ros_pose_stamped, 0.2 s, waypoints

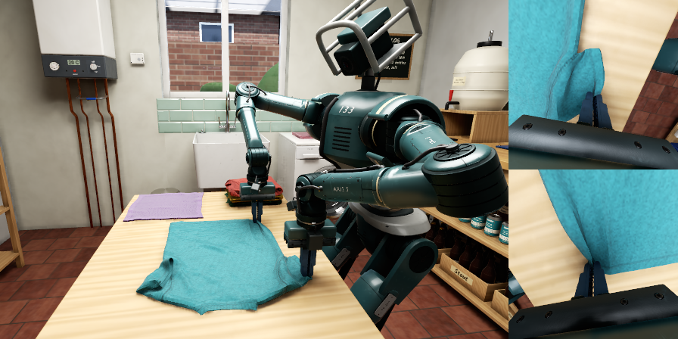R 344 -65 814, 0 0 -100, 100 -3 0, 4. L 283 245 814, 1 -1 -100, -100 4 -1, 4. Base. Camera 529 846 1230, -18 -95 -26, -98 19 1
right_pose: {position: {x: 0.3438, y: -0.0647, z: 0.8143}, orientation: {x: -0.718, y: -0.696, z: 0.000, w: 0.001}}
right_gripper: {position: 0.0042}
left_pose: {position: {x: 0.2831, y: 0.2451, z: 0.8143}, orientation: {x: -0.692, y: 0.722, z: -0.005, w: 0.000}}
left_gripper: {position: 0.0043}
base: {forward: 0.0000, left: 0.0000, turn_left: 0.000}

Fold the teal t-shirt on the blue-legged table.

right_pose: {position: {x: 0.3452, y: -0.0651, z: 0.8113}, orientation: {x: -0.718, y: -0.696, z: 0.001, w: 0.001}}
right_gripper: {position: 0.0064}
left_pose: {position: {x: 0.2855, y: 0.2462, z: 0.8113}, orientation: {x: -0.693, y: 0.721, z: -0.004, w: 0.000}}
left_gripper: {position: 0.0066}
base: {forward: 0.0001, left: -0.0001, turn_left: 0.000}
